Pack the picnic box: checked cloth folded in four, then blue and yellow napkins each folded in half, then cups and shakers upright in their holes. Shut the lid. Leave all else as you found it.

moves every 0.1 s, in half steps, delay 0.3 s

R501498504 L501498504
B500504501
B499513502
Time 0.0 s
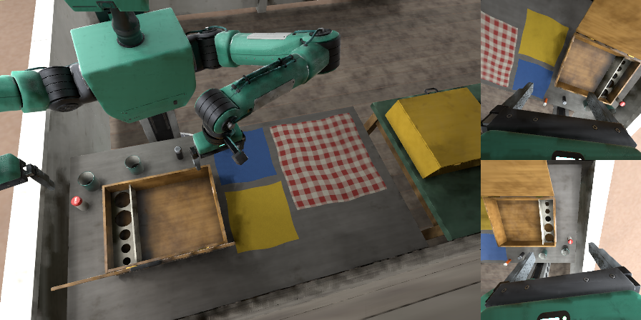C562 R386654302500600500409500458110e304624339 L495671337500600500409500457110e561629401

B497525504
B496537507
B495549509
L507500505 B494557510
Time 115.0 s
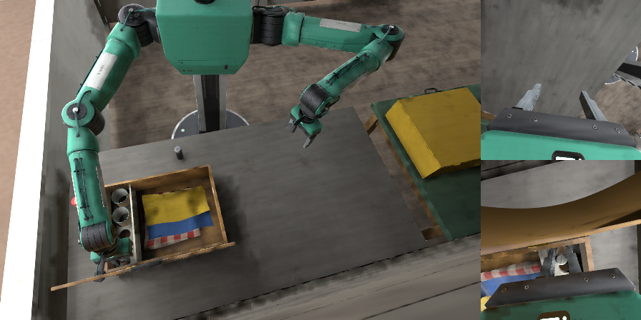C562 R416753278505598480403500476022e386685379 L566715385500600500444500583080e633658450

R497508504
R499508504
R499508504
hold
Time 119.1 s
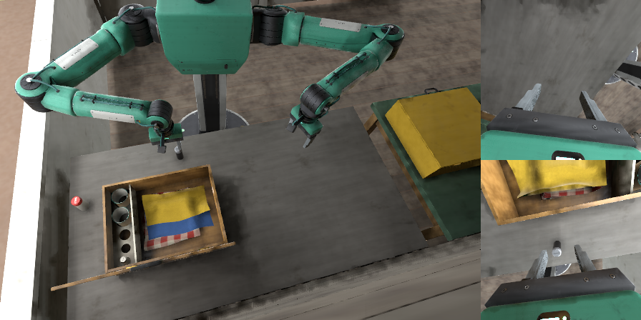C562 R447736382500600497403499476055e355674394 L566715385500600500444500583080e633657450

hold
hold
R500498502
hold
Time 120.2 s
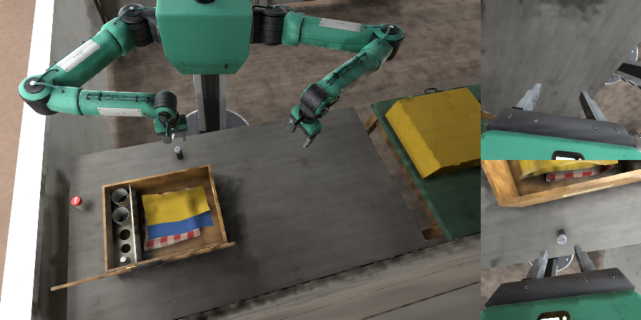C562 R450736391500600500403500476055e357674392 L566715385500600500444500583080e633657450

R497564504
R497556504
R498546502
R500536502
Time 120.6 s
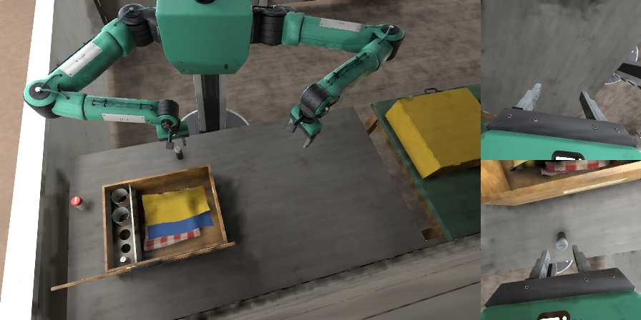C562 R450748391500600500403500475047e357680392 L566715385500600500444500583080e633658450

R499520504
hold
hold
hold
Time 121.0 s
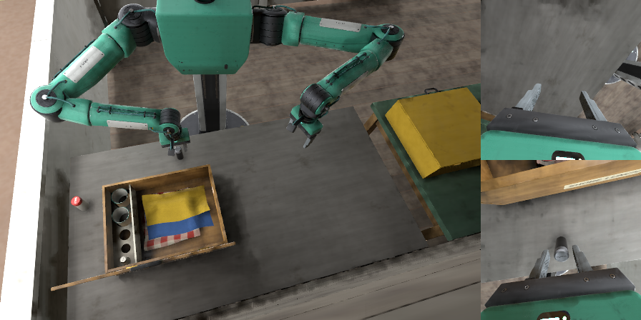C562 R449759391500600500403500475047e358686393 L566715385500600500444500583080e633658450

R500498502500500500495
hold
R500500500500500500495
hold
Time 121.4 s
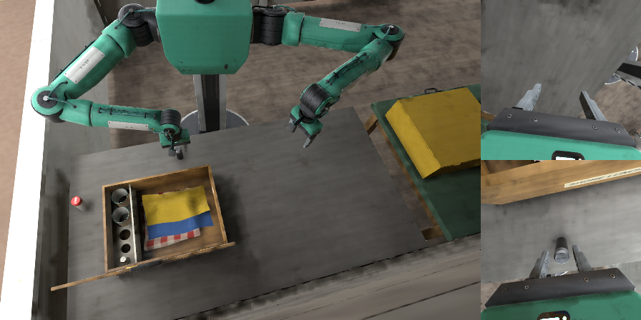C562 R449760391500600500403500475045e358687393 L566715385500600500444500583080e633658450

R498498502500500500495
hold
R498498502500500500495
hold
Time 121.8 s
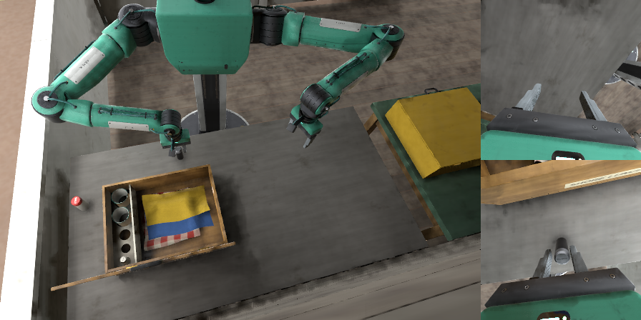C562 R450760391500600500403500475032e358687393 L566715385500600500444500583080e633658450

R500500502500500500495
hold
R500484502498500500495
R498454502498500500504e498472498
R498424502e494454497
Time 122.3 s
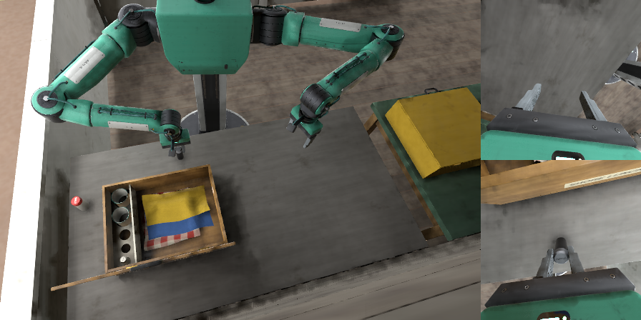C562 R449760391500600500403500475028e358687393 L566715385500600500444500583080e633658450

R500404502e496448497
R496398491e489448502
R487402471e489448506
R477426445e481458513
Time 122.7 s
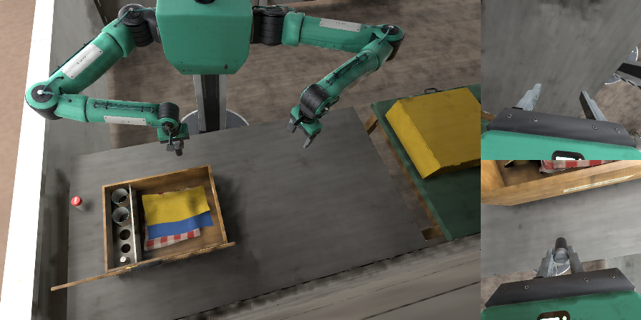C562 R449751391500600499403500475028e357681393 L566715385500600500444500583080e633658450

R470458421
R463482404
R460496397500500500500
R461500399
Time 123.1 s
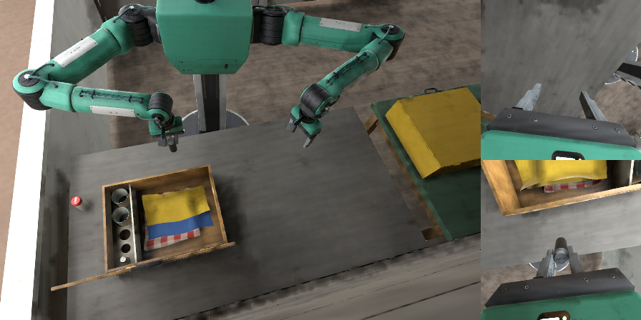C562 R447731385500600500403500475028e354671394 L566715385500600500444500583080e633657450

R461500399
R461498401e509496494
R461500399e514496488
R461500399e519502485
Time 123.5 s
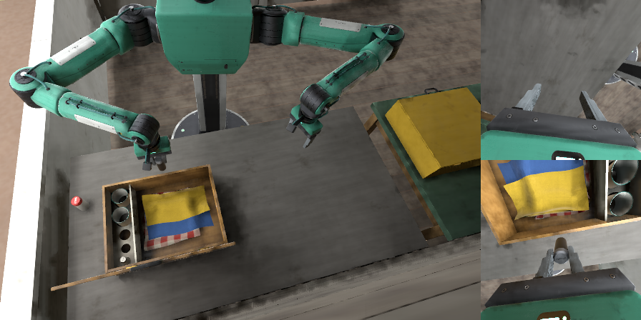C562 R439729363500600501403501475028e352671396 L566715385500600500444500583080e633657450

R461500399e526502480 Le498496498
R461500399e533502476
R462498397e537502474 Le499506496
R463498400e544500471
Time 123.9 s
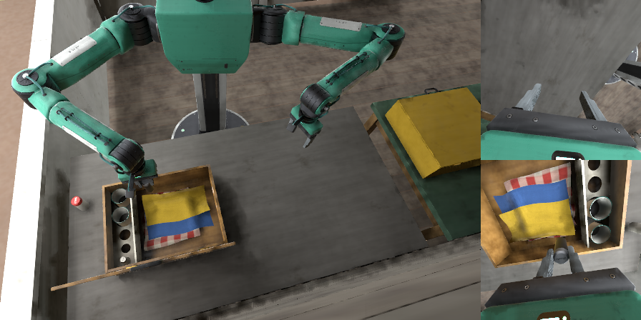C562 R430729338500600501403501475028e354670395 L566715385500600500444500583080e633657450

R463500400
R464498398
R463500400
R466512408
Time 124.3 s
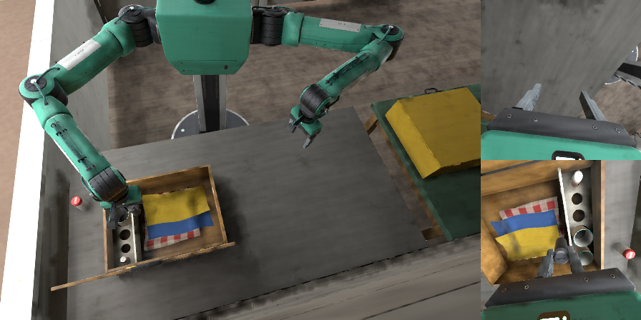C562 R421729316501600501403501475028e361670390 L566715385500600500444500583080e633658450

R472530428
R482548454
R493558482e537526484
R498560500
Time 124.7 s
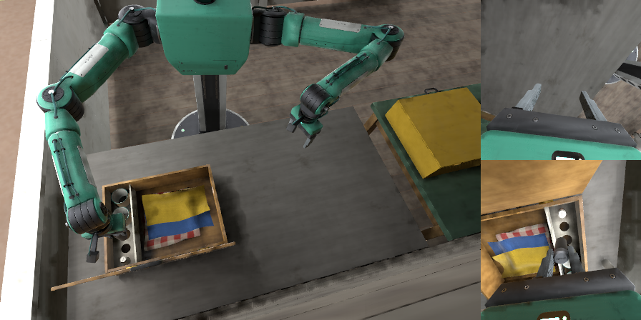C562 R415729297501600501403501475028e374672382 L566715385500600500444500583080e633658450

R499556504
R500540502
R500518502
hold
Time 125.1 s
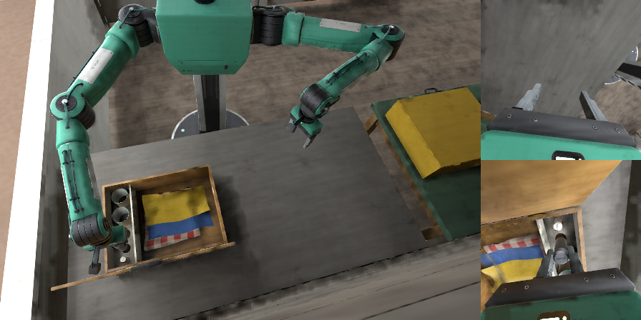C562 R412743291500600500403500475028e381677380 L566715385500600500444500583080e633657450

hold
hold
hold
R500500502
R499504504
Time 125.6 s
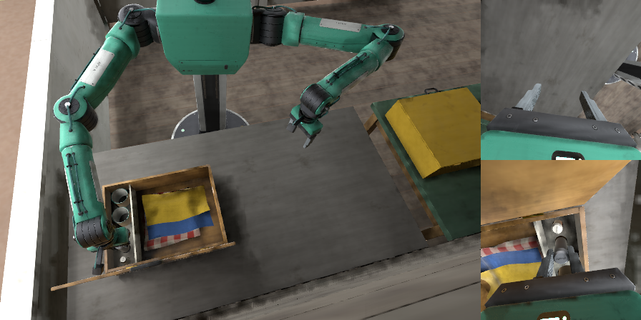C562 R412747291500600500403500475028e382680380 L566715385500600500444500583080e633658450

R499508504
R499510504
R500510502
R500508502
R499508504
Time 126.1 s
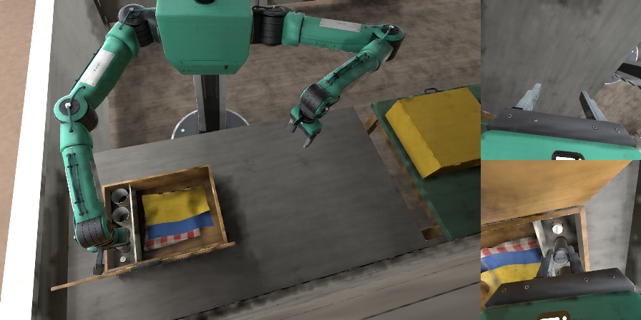C562 R412748291500600500403500475028e382681380 L566715385500600500444500583080e633658450

R499508504
R498510502
R500510502
R499510504
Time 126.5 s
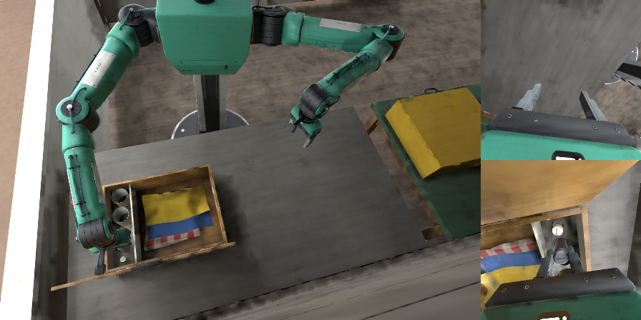C562 R413750291500600500403500475028e383682380 L566715385500600500444500583080e633658450

R499508504
R499508504
R500510502
R500510502
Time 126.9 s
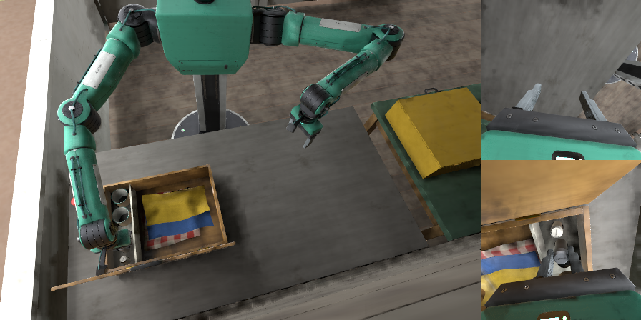C562 R412753291500600500403500475028e383684380 L566715385500600500444500583080e633658450

R500508502
R497508504
hold
R499498504
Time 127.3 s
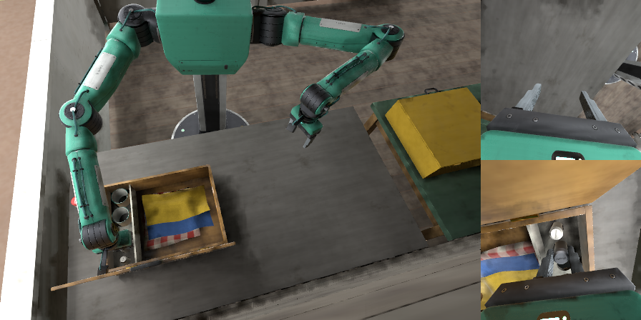C562 R412755291500600500403500475028e384685380 L566715385500600500444500583080e633658450

hold
hold
hold
hold
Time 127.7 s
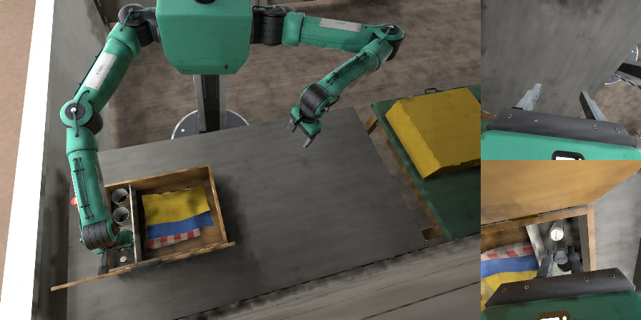C562 R413756291500600499403500475028e384686380 L566715385500600500444500583080e633657450

hold
R497498504500500500510
R497498504500500500508
hold
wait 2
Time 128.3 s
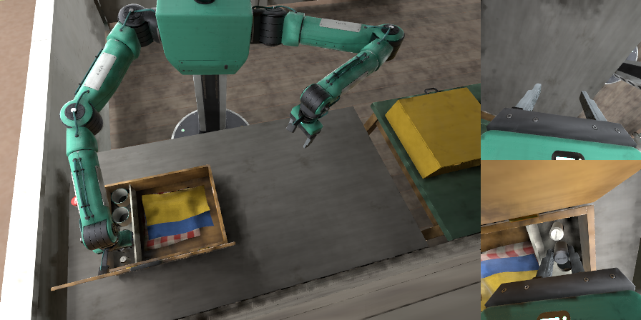C562 R413756291500600500403500475029e384686380 L566715385500600500444500583080e633658450

R500478502
R498448502
R495420505
R490406510500500500519
R467422526
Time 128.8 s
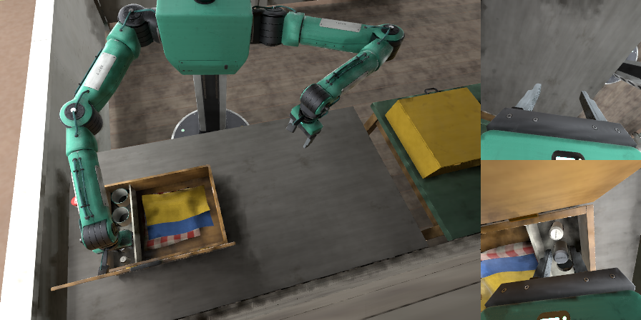C562 R412755291500600500403500475036e384685380 L566715385500600500444500583080e633658450

R440456550e421478532
R419486565e404486548
R412496569
R414500570
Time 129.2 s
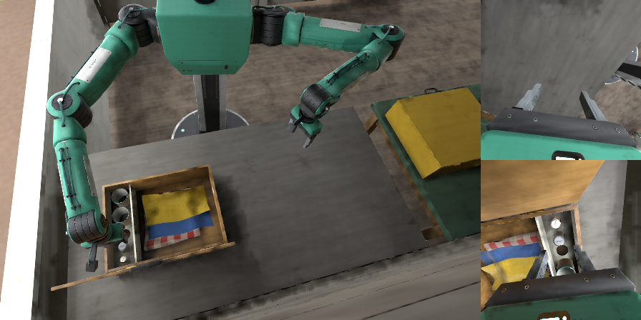C562 R410738293500600499403500475055e376677382 L566715385500600500444500583080e633657450

R416498568
R414498568
R414498568
R416500568e438492564
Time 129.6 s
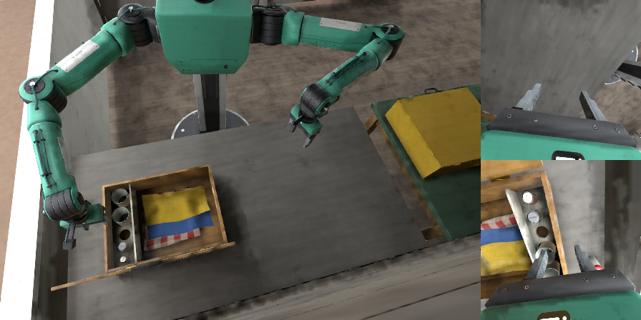C562 R392736307500600499403500475055e355675394 L566715385500600500444500583080e633657450

R416500568
R426498562
R440498550
R464498532
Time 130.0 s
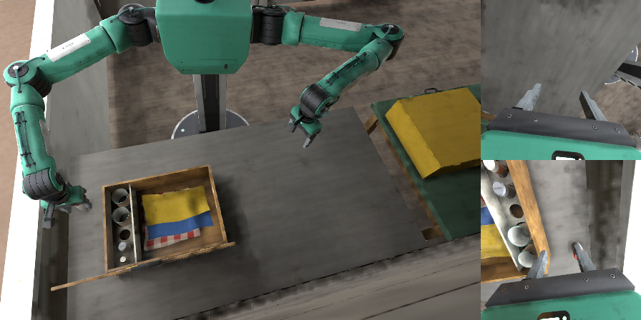C562 R376736320500600499403500475055e339674409 L566715385500600500444500583080e633657450

R487498514502502500500
hold
R502498500
hold
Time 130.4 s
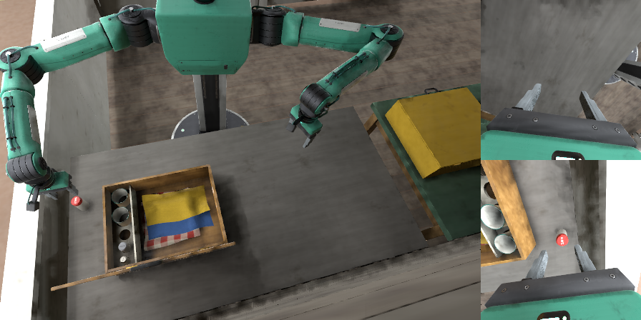C562 R361736332500600499403500475055e330674421 L566715385500600500444500583080e633658450

R500512502
R500536502
R498556502500498500500
R498566500
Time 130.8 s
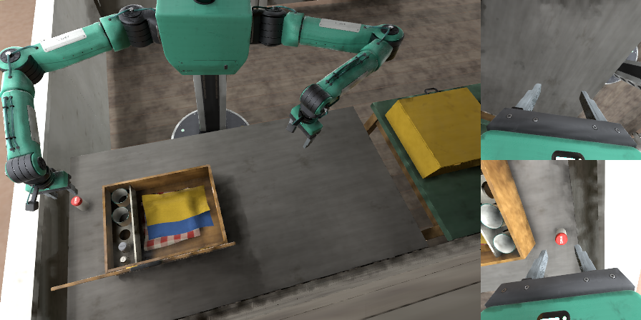C562 R361736332500600500403500476055e330674421 L566715385500600500444500583080e633658450

R500564502
R499558504e508514489
R500546502
R502538502
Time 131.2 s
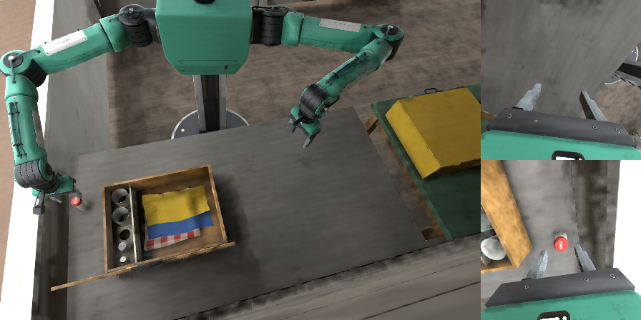C562 R360747332500600501403500475055e331678420 L566715385500600500444500583080e633658450

R502526502
hold
hold
hold
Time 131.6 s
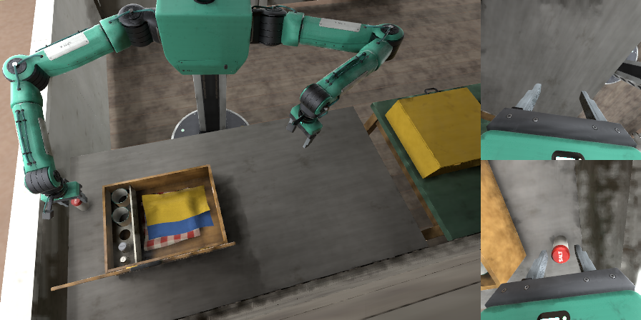C562 R360758332500600500403500475055e332681418 L566715385500600500444500583080e633658450

hold
R502498502500500500495
hold
R500498502500500500495
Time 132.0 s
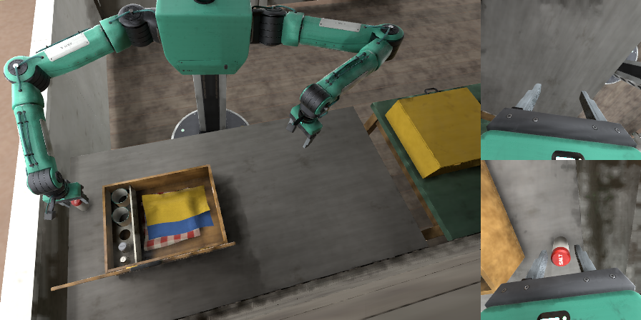C562 R360760332500600500403500475055e332681418 L566715385500600500444500583080e633658450

hold
R500498502500500500495
hold
R502498502500500500495
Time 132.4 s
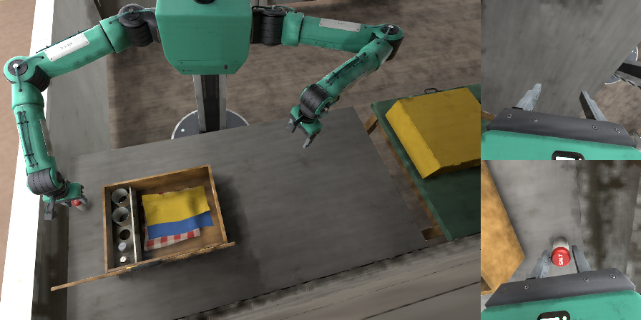C562 R360760332500600500403500475045e332681418 L566715385500600500444500583080e633658450

hold
R502498502500500500495
hold
R500490502500500500495
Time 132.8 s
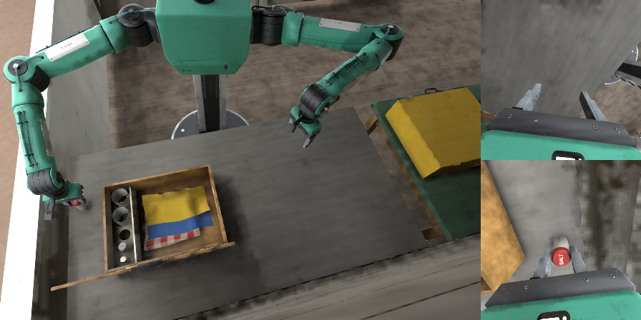C562 R360760332500600501403500475035e332681418 L566715385500600500444500583080e633658450

R500464500500500500504
R500432500
R502408502
R506398501
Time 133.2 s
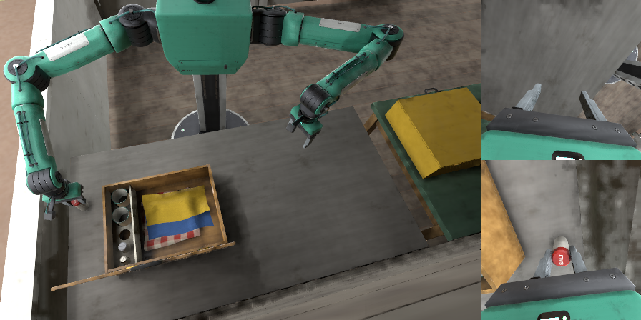C562 R360759332500600501403500475035e332681418 L566715385500600500444500583080e633658450

R520398491e506466487
R538412479
R564444463
R584474452
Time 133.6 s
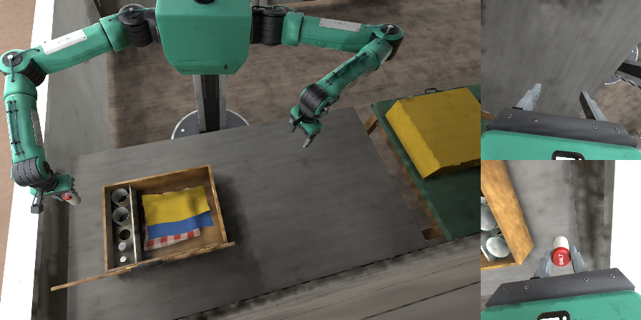C562 R361739331500600500403500475035e331677420 L566715385500600500444500583080e633658450

R593492448
R595496448
R593498450498500500500e569498433
R592498452e573496436
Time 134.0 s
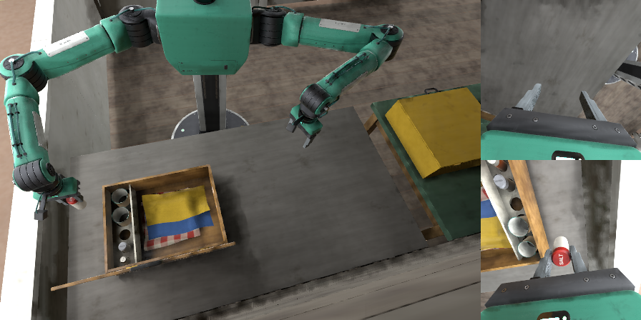C562 R376729323500600501403500475035e337672410 L566715385500600500444500583080e633658450

R593498450e581502437
R588504453e582508442
R570522462e569510456
R547542474
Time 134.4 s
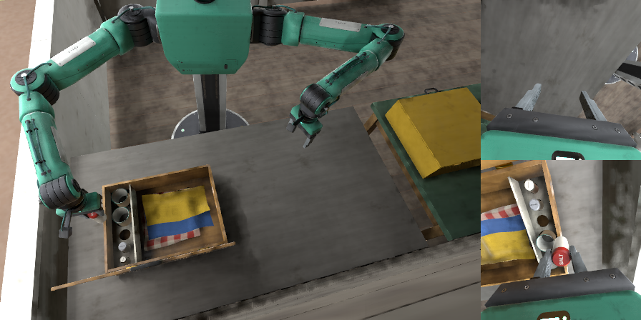C562 R396729311500600501403500475035e351672396 L566715385500600500444500583080e633657450

R520554489
R502556500
R497554504
R500542502
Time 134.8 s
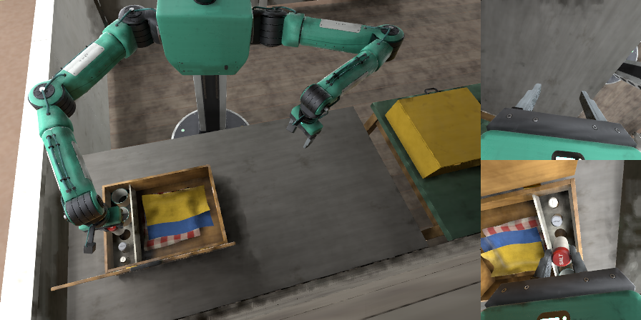C562 R409736303500600501403500475035e365674387 L566715385500600500444500583080e633658450

R500522502
hold
R499498504
hold
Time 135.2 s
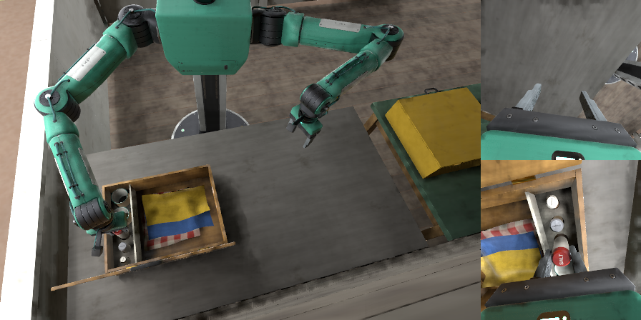C562 R409746303500600501403500475035e367680386 L566715385500600500444500583080e633658450

R500500502
R498504502
R498508502
R498508502
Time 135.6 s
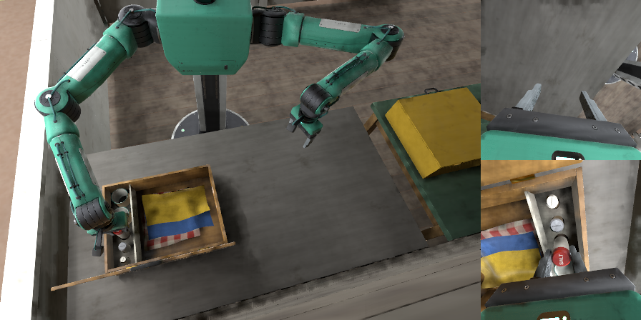C562 R409747303500600500403500475035e367681386 L566715385500600500444500583080e633658450

R500508502
R500508502
R500508502
R500508502
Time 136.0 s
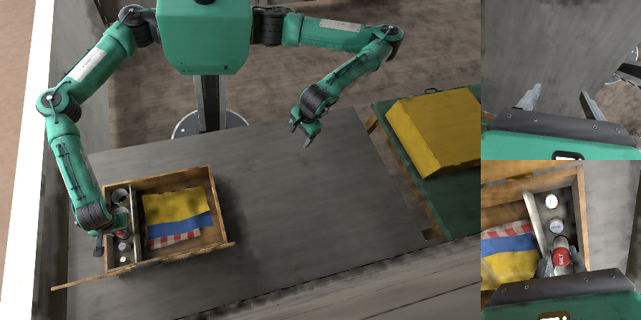C562 R409749303500600501403500475035e367682386 L566715385500600500444500583080e633658450

R500510502
R499510504
R497510504
R498508502
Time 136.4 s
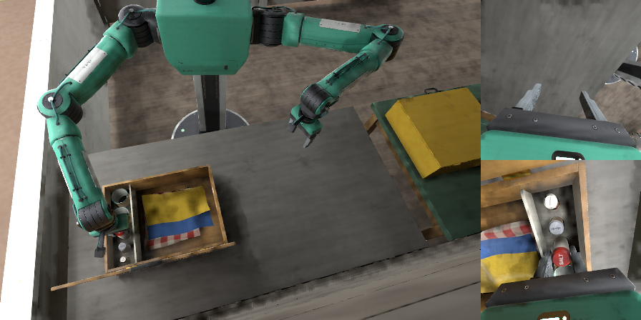C562 R409751303500600500403500475035e367683386 L566715385500600500444500583080e633658450

R500508502
R502508502
R500510502
R500510502
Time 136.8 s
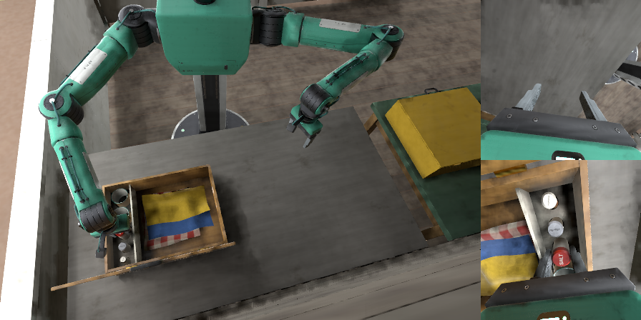C562 R409754303500600501403500475035e368684386 L566715385500600500444500583080e633658450

R500508502
R499506504e509500496
hold
hold
